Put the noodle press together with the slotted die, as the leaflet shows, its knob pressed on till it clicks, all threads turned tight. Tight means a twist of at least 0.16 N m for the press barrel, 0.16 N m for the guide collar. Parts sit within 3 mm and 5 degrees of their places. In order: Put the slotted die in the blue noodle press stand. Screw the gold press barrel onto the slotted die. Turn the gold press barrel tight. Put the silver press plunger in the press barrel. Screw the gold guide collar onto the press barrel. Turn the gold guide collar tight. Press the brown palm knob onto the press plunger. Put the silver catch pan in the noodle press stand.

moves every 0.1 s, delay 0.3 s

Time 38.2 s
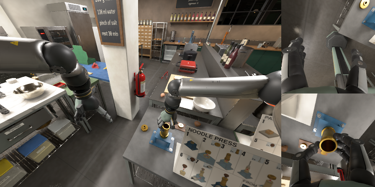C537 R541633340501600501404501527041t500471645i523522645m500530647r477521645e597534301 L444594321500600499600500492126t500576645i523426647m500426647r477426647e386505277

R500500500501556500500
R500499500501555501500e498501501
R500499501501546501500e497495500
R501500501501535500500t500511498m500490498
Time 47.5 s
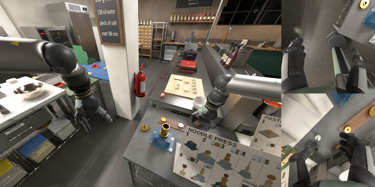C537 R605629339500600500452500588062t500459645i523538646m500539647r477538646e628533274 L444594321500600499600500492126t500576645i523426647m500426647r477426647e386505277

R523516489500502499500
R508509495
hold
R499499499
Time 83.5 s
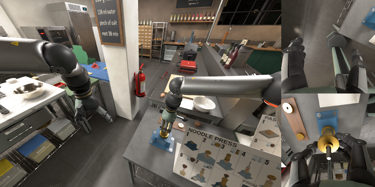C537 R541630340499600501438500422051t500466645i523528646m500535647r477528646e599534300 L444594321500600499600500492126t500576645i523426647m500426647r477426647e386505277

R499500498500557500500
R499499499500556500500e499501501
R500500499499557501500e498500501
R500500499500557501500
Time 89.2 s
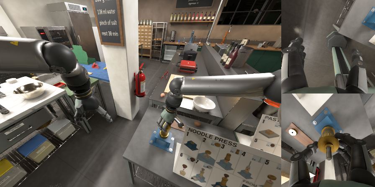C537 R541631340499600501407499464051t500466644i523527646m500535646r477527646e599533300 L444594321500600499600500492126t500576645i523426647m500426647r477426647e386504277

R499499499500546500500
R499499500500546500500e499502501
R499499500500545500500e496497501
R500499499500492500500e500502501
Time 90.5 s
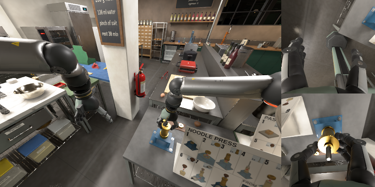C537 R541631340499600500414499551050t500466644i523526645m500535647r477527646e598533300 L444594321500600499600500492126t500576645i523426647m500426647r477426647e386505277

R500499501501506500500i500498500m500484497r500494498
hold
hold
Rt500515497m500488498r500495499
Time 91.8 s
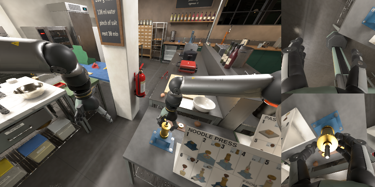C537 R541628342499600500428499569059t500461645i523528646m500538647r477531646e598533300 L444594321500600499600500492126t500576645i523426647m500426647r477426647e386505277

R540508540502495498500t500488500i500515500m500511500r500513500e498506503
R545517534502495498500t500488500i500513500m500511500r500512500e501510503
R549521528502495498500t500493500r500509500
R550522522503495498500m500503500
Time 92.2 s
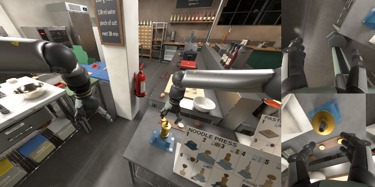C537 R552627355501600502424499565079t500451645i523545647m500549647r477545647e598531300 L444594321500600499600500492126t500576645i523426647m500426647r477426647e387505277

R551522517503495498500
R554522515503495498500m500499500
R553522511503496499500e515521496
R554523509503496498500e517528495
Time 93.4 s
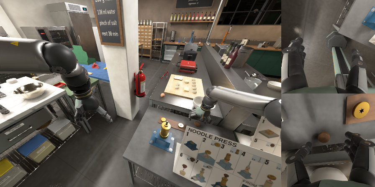C537 R619657373506599512412500547092t500445645i523553647m500554647r477554647e613555294 L444594321500600499600500492126t500576645i523426647m500426647r477426647e386505277

hold
hold
hold
R499499499
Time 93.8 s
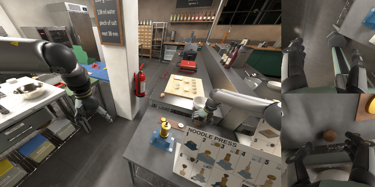C537 R622659372507599513412500547092t500445645i523553647m500554647r477554647e614557294 L444594321500600499600500492126t500576645i523426647m500426647r477426647e386505277

R498499499
hold
hold
hold
R499505501t500504500i500497500m500497500r500497500
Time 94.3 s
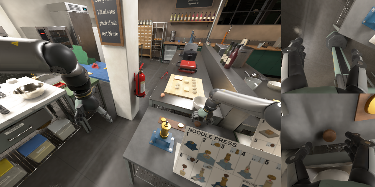C537 R622659373507599513412500547092t500445645i523553647m500554647r477554647e613557294 L444594321500600499600500492126t500576645i523426647m500426647r477426647e386505277

R498512502t500507500i500494500m500494500r500493500
R498517502t500510500i500490500m500491500r500490500
R499518502t500510500i500489500m500490500r500489500
R499516500i500488500m500489500r500489500
R499511499t500506500i500489500m500489500r500489500
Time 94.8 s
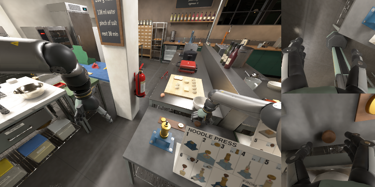C537 R621663373507599513412500547084t500449645i523549647m500551647r477549647e611560296 L444594321499600499600500492126t500576645i523426647m500426647r477426647e386505277

R500505499t500505500i500488500m500488500r500488500
R500503498t500507500i500488500m500488500r500488500
Rt500509500i500488500m500488500r500488500
R499499499t500511500i500488500m500488500r500488500
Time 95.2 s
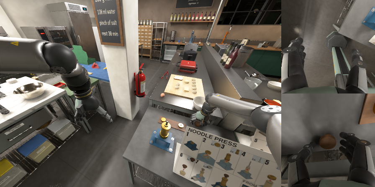C537 R621670374507599513412500547063t500457645i523536647m500538647r477536647e609564297 L444594321499600499600500492126t500576645i523426647m500426647r477426647e386505277

Rt500512500i500495500m500494500r500495500
Rt500499500i500495500m500499500r500495500
Rt500507498i500497499m500493498r500497499
Rt500514496i500493498m500487496r500494498
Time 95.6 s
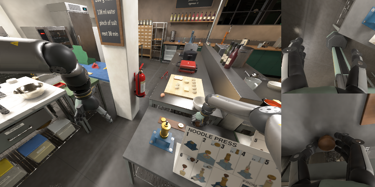C537 R621670374507599513412500547043t500466645i523521647m500526648r477521647e609565297 L444594321500600499600500492126t500576645i523426647m500426647r477426647e386505277

Rt500522493i500491496m500485495r500491496
Rt500521494m500485495r500493497
R499497498t500521494i500490497m500482495r500494498
R498488497m500481495
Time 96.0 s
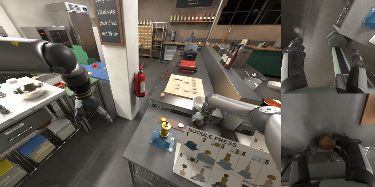C537 R621670374507599513412500547041t500467645i523519646m500527647r477517645e609565297 L444594321500600499600500492126t500576645i523426647m500426647r477426647e386505277

R494477496
R484465491r500495499
R473455487
R465453485
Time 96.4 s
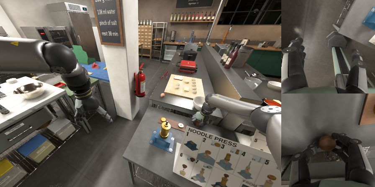C537 R620667374507599513412500547040t500468644i523518646m500527647r477515645e611561295 L444594321499600499600500492126t500576645i523426647m500426647r477426647e386505277

R461456483
R459458482
R458460482e499477497
R456462482e495478500
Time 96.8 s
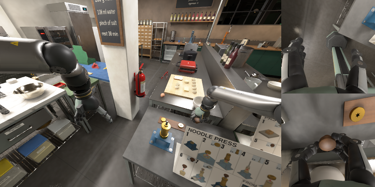C537 R608649369507599514412500547040t500468644i523518646m500527647r477515645e618549290 L444594321499600499600500492126t500576645i523426647m500426647r477426647e386505277

R456464481e491476502
R455466481e488473503
R454466480e483467504
R454468480e480467504
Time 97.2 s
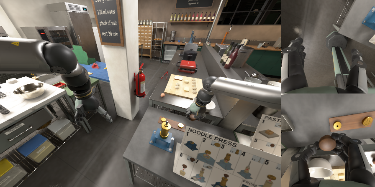C537 R590632361507599514412500547040t500468644i523518646m500527647r477515645e617539288 L444594321499600499600500492126t500576645i523426647m500426647r477426647e386505277

R453468480499500501500e477467503
R453471479e477473504
R451471479e472470504
R451477479e470474505
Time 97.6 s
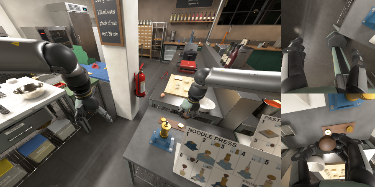C537 R568616351507599514412500547040t500468644i523518646m500527647r477515645e610524289 L444594321500600499600500492126t500576645i523426647m500426647r477426647e386505277

R451482479e469477505
R462494483e474484505
R477504489e483494506
R491506495e493501505
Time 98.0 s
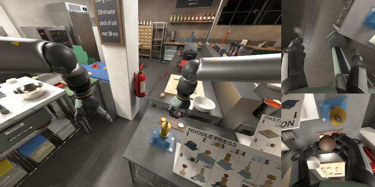C537 R549607343507599513412500547040t500468644i523518646m500527647r477515645e598512290 L444594321500600499600500492126t500576645i523426647m500426647r477426647e386504277

R499502498
hold
hold
hold
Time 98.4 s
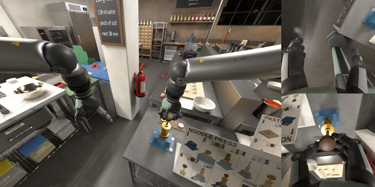C537 R540608340507599513412500547040t500468644i523518646m500527647r477515645e593511291 L444594321500600499600500492126t500576645i523426647m500426647r477426647e387505277

hold
R501499499
hold
R502500499
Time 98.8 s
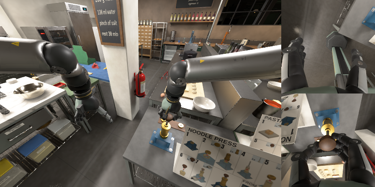C537 R540608339507599513412500547040t500468644i523518646m500527647r477515645e594511292 L444594321500600499600500492126t500576645i523426647m500426647r477426647e387505277

hold
R501499499
hold
R500500499
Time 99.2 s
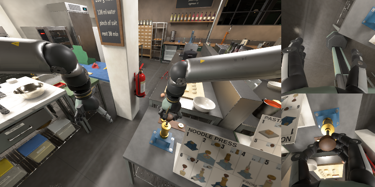C537 R540608340507599513412500547040t500468644i523518646m500527647r477515645e594511291 L444594321500600499600500492126t500576645i523426647m500426647r477426647e386505277

R500503500501500502500
R500505500501500503500
R501506499
R501507499500500501500
R501506499
R500504499i500492497m500480493
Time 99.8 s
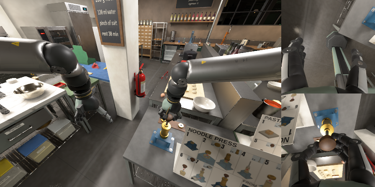C537 R540609340504599514412497547040t500468644i523518646m500527647r477515645e596513292 L444594321500600499600500492126t500576645i523426647m500426647r477426647e386505277

R500504498
R500504498
hold
hold
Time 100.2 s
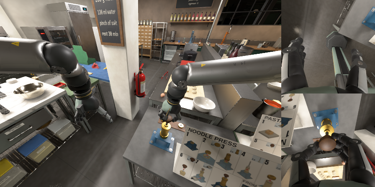C537 R540612340504599514412497547040t500468644i523518646m500527647r477515645e596514293 L444594321500600499600500492126t500576645i523426647m500426647r477426647e387505277

hold
R501503499
R501507499
R501509498
R500509498
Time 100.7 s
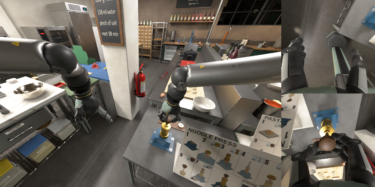C537 R540613340504599514412497547040t500468644i523517646m500526647r477515645e596515293 L444594321500600499600500492126t500576645i523426647m500426647r477426647e386505277

R500510498
R501513499
R501513499t500522494m500484496r500495498
hold
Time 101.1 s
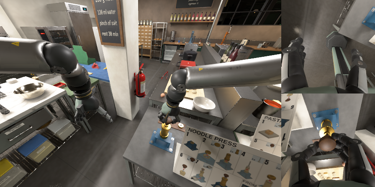C537 R540616340504599514412497547040t500468644i523517645m500526647r477515645e596517294 L444594321500600499600500492126t500576645i523426647m500426647r477426647e387505278

R502508499
R502504499
R501500499
R501497498e499496498
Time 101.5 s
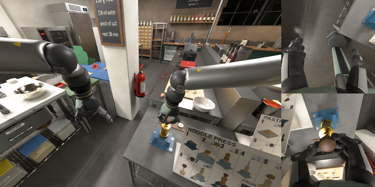C537 R540617341504599514412497547041t500468644i523517645m500527646r477515644e596517295 L444594322500600499600500492126t500576645i523426647m500426647r477426647e387505279

R501497498
hold
hold
hold
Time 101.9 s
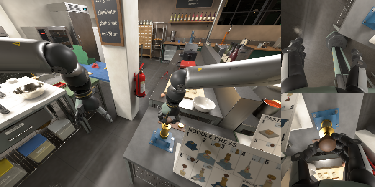C537 R540616340504599514412497547041t500469644i523518646m500527647r477515645e596515293 L444594321500600499600500492126t500576645i523426647m500426647r477426647e386505277

hold
hold
R500498499t500511498i500495499m500491499r500497499
Rt500499500i500499500m500499500r500499500
R500497499i500501500m500501500r500501500
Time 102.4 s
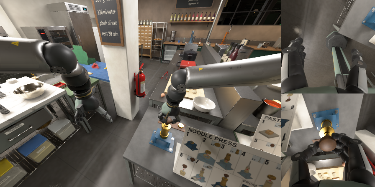C537 R540616340504599514412497547041t500469644i523518646m500527647r477516645e596515293 L444594321500600499600500492126t500576645i523426647m500426647r477426647e386505277

hold
R501498498t500500499i500501500m500501500r500501500
R501497498500499500500i500501500m500501500r500502500
R503489500500496500500t500496500i500505500m500505500r500506500
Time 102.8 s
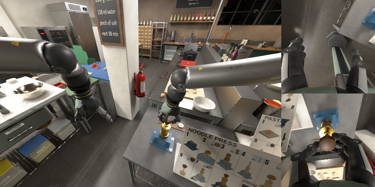C537 R540615340504599514412497547044t500466645i523519646m500529647r477517645e596515293 L444594321500600499600500492126t500576645i523426647m500426647r477426647e386505277

R508481503500492500500t500491501i500513500m500508500r500514501
R524475509500487500500t500489501i500518500m500510500r500520501
R541474515500483500500t500488500i500518500m500511499r500520501
R554484517500481500500t500488500i500516500m500511499r500517500e527497478
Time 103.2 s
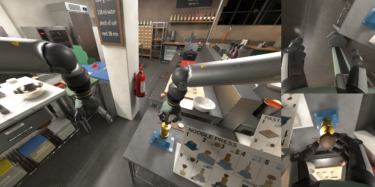C537 R542611341503599514409497541051t500463644i523524646m500533647r477523646e597513291 L444594321500600499600500492126t500576645i523426647m500426647r477426647e387505277

R559498515500480500500t500487500i500514500m500512500r500514500e528506482
R559509511500480500500t500487500i500513500m500512500r500512500e531519486
R559515507500480499500t500487500i500512500m500512500r500512500e531523487
R558518504501480499500t500487500i500512500m500511500r500512500e529526487
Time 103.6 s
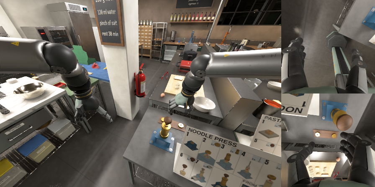C537 R566604349498599514401497510082t500448645i523547647m500548647r477547647e609512282 L444594321500600499600500492126t500576645i523426647m500426647r477426647e386505278

R557520500501480499500t500488500i500511500m500511500r500512500e526525487
R556524496500480499500t500490501i500511500m500511500r500511500e525527486
R555525494501480499500t500490500i500511500m500510500r500511500e522526486
R553527491501481499500e520527486
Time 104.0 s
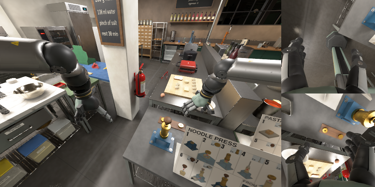C537 R588612351495599513401497484108t500435645i523560647m500560647r477560647e623523275 L444594321500600499600500492126t500576645i523426647m500426647r477426647e386505277

R553528488500480499500e518528486
R552529485500480499500t500500499e515526487
R549530483501480499500t500502500e513524487
R548531480501480499500e512522486
